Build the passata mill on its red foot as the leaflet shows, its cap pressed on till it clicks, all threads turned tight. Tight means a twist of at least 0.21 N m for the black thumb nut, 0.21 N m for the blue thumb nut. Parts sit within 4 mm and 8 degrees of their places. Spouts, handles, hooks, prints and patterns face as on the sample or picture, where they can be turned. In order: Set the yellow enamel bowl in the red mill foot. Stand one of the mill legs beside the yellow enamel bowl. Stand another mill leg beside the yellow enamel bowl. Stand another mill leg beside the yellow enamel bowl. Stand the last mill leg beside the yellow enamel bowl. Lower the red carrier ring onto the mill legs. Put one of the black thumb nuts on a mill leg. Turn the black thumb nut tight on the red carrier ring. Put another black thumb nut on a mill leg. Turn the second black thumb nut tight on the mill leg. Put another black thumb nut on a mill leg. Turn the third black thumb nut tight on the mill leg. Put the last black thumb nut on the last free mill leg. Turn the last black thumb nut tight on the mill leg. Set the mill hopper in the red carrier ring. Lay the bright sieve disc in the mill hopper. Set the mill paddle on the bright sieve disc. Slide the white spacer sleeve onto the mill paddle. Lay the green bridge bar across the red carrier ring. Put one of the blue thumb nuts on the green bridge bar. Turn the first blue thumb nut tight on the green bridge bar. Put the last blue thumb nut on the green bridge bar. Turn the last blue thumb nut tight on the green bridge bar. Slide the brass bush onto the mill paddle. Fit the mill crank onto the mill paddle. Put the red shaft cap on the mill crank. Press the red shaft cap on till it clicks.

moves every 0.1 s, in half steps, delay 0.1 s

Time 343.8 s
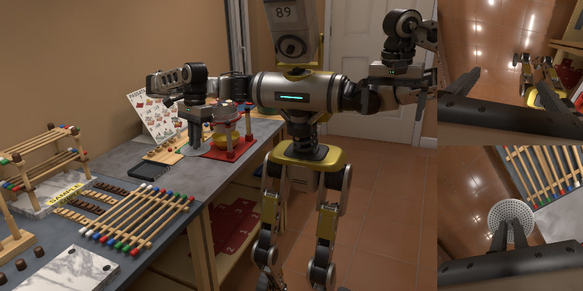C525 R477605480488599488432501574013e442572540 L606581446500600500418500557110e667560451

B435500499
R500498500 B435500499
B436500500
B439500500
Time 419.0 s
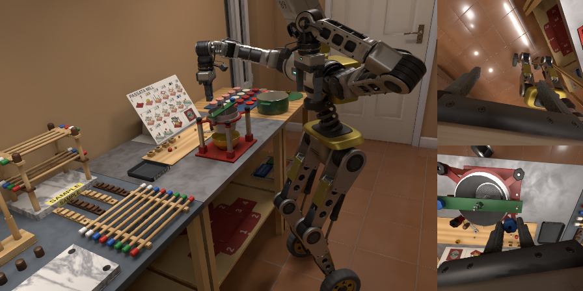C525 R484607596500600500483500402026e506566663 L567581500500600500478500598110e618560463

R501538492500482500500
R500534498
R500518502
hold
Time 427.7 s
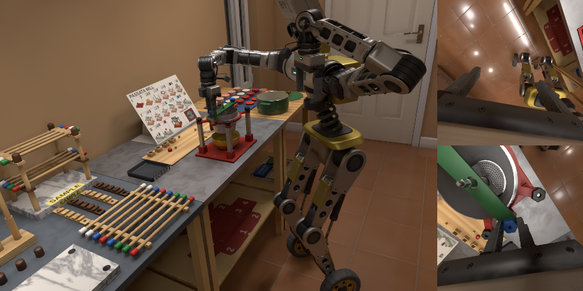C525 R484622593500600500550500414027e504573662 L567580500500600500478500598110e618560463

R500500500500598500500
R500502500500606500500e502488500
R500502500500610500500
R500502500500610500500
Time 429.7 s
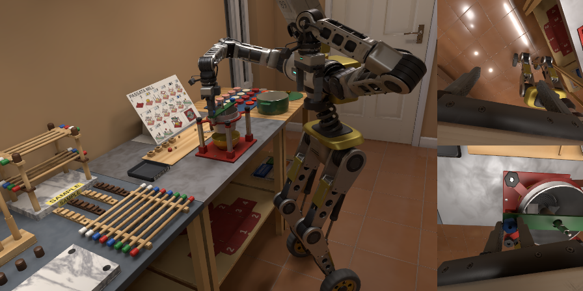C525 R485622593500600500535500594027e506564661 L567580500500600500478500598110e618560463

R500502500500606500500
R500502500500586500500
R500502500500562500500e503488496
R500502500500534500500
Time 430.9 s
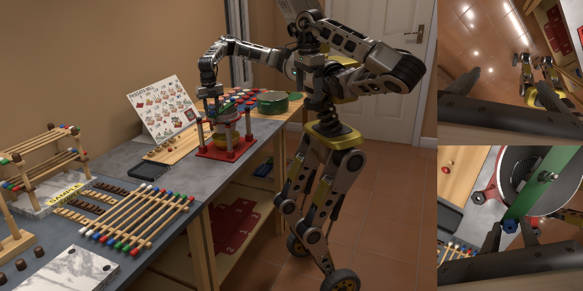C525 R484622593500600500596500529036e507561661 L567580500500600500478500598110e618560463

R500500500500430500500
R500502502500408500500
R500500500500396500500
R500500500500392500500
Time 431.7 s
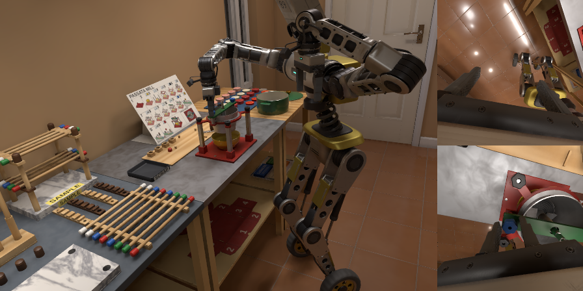C525 R484622593500600500508500600036e506565662 L567580500500600500478500598110e618560463

R498500500500392500500
R500500500500392500500
R500500500500390500500e500504502
R500500500500390500500
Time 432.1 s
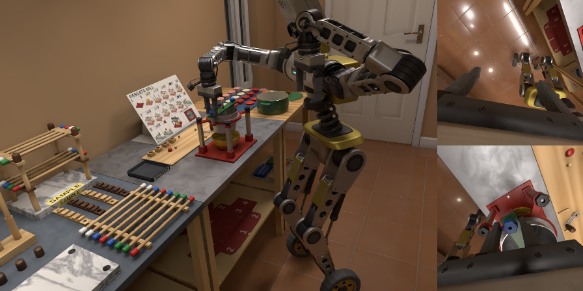C525 R484622592500600500425500566036e505568662 L567580500500600500478500598110e618560463

R500500500500392500500
R500502500500392500500
R500500500500390500500
R500500500500390500500e500502500
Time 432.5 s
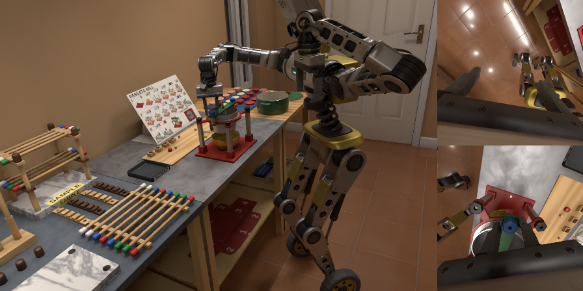C525 R484622592500600500401500488036e505570662 L567580500500600500478500598110e618560463

R500500500500392500500
R500500500500392500500
R500500500500392498500
R500500500500392498500
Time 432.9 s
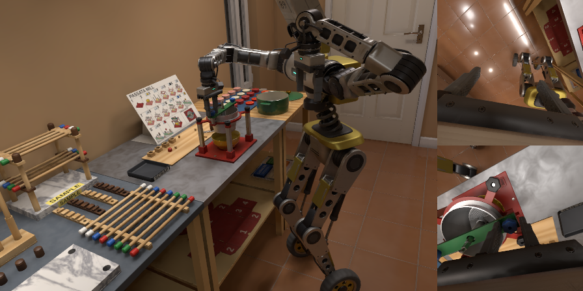C525 R484622592500600500442500419036e505571662 L567580500500600500478500598110e618560463

R500500500500390500500
R500500500500390500500e500500500
R500500500500394500500
R500500500500402500500
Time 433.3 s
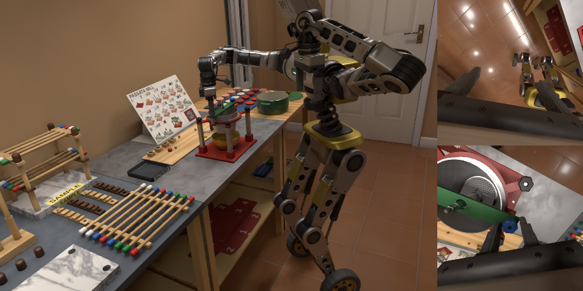C525 R484622593500600500521500402036e504573662 L567580500500600500478500598110e618560463

R500500500500416500500
R500500500500450500500
hold
hold
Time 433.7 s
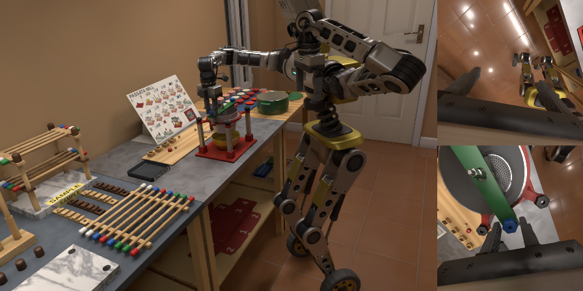C525 R484622593500600500573500431036e504574662 L567580500500600500478500598110e618560463

hold
R500500500500500500476
hold
hold
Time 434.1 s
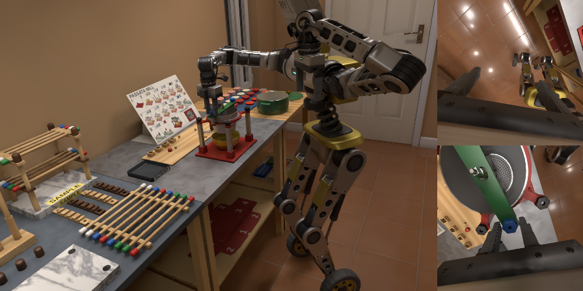C525 R484622592500600500573500432026e504574662 L567580500500600500478500598110e618560463

hold
R500500500500520500500
R500500500500554500500
R500500500500582500500
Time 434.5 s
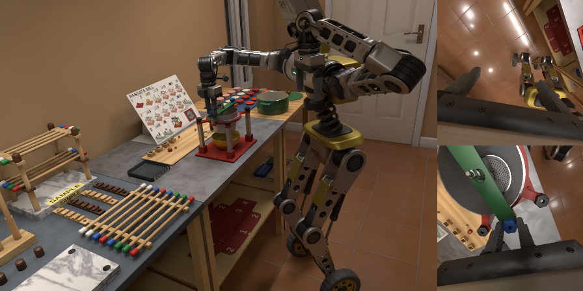C525 R484622593500600500564500424026e504574662 L567580500500600500478500598110e618560463

R500500500500600500500e502488500
R500500500500606500500
R500500500500608500500
R500500500500610500500
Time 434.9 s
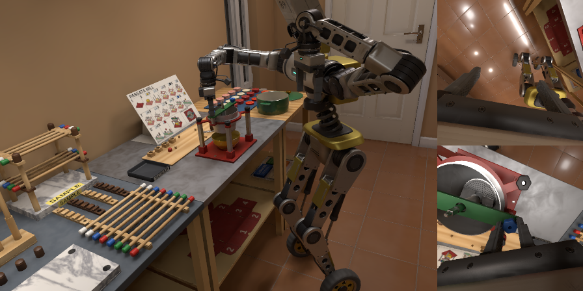C525 R484622593500600500494500400026e504572662 L567580500500600500478500598110e618560463

R500500500500610500500
R500500500500608500500
R500500500500608500500e502488500
R500500500500610500500
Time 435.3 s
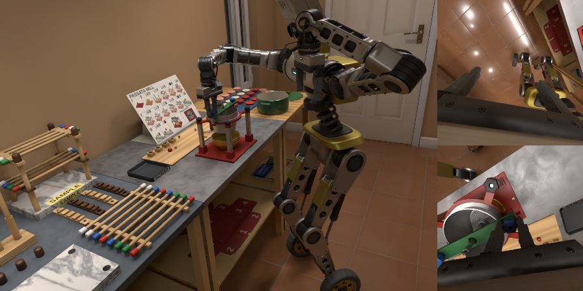C525 R484622593500600500429500429026e505572662 L567580500500600500478500598110e618560463

R500500500500610500500
R500500500500608500500
R500500500500608500500e502488498
R500500500500610500500
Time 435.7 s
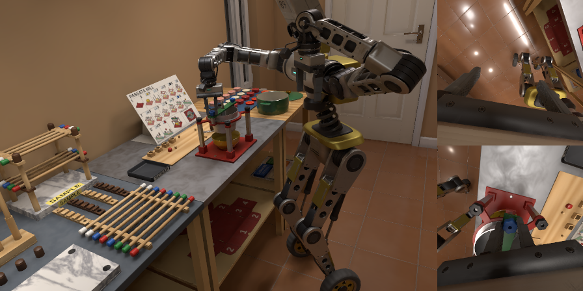C525 R484622593500600499401500515026e505570662 L567580500500600500478500598110e618560463

R498500500500610500500
R498500500500608500500
R498500500500608500500
R498500500500610500500e502486498
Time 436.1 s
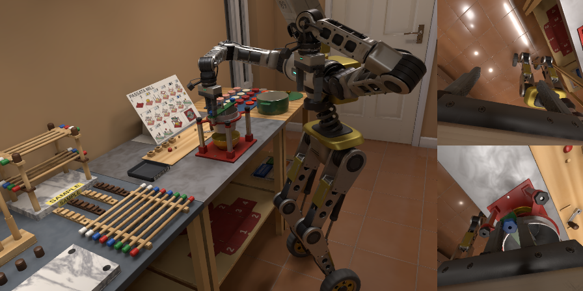C525 R485622593500600500445500583026e505568662 L567580500500600500478500598110e618560463

R498500500500610500500
R498500500500610500500
R498500500500608500500
R498500500500608500500e503486496
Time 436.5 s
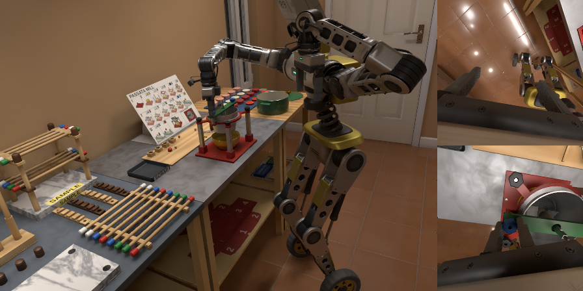C525 R485622593500600500525500597026e506565662 L567580500500600500478500598110e618560463

R498500500500610500500
R498500500500604500500
R500500500500594500500
R500500500500568500500
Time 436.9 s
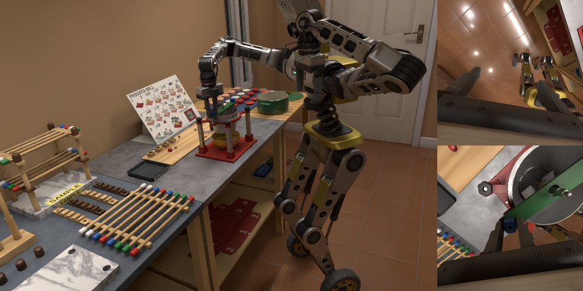C525 R484622593500600500587500549026e506563661 L567580500500600500478500598110e618560463

R500500500500530500500
R500500500500508500500
hold
hold
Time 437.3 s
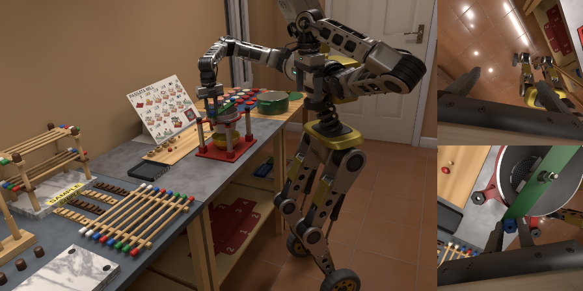C525 R484622592500600500596500529026e506562661 L567580500500600500478500598110e618560463

R500500500500498500510
hold
R500500500500500500500
hold
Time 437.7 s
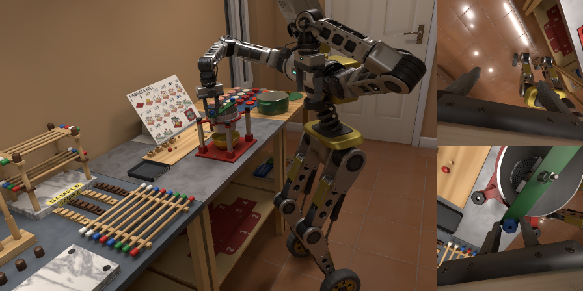C525 R484622592500600500596500529036e506562661 L567580500500600500478500598110e618560463

R500500500500480500500
R500500500500446500500
R500500500500418500500e500504502
R500502500500402500500
